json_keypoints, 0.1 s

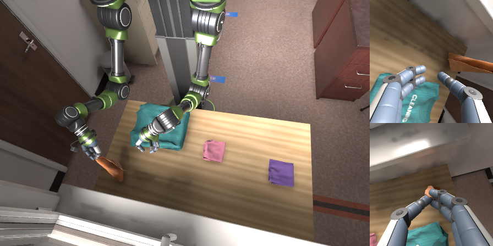R 686 -239 1092, 42 0 -91, -16 -98 -8, 0, tips 0 -7 146, 12 4 147, -12 4 148. L 598 -8 1051, 33 -26 -91, 31 -88 36, 23, tips 0 20 145, 12 -19 147, -12 -19 147. Base. Camera 876 358 2022, -41 -19 -89, -21 97 -11
{"right": {"points": [635.4, -239.4, 1200.5, 687.8, -229.4, 1092.5, 684.6, -249.1, 1091.0], "thumb": [0.0, -6.6, 145.9], "index": [11.5, 3.6, 147.4], "middle": [-11.5, 3.7, 147.9]}, "left": {"points": [558.1, 22.6, 1159.6, 604.7, -26.8, 1058.4, 591.6, 10.7, 1043.0], "thumb": [0.0, 20.5, 145.4], "index": [11.5, -19.3, 146.7], "middle": [-11.5, -19.2, 146.8]}, "base": [0.0, 0.0, 0.000]}

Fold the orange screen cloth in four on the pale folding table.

{"right": {"points": [635.7, -238.9, 1201.4, 688.0, -228.9, 1093.4, 684.8, -248.6, 1091.9], "thumb": [0.0, 7.7, 139.1], "index": [11.5, -7.8, 142.3], "middle": [-11.5, -9.1, 141.8]}, "left": {"points": [558.2, 22.9, 1160.8, 604.9, -26.6, 1059.7, 591.7, 11.0, 1044.3], "thumb": [0.0, 20.7, 145.5], "index": [11.5, -19.1, 146.8]}}
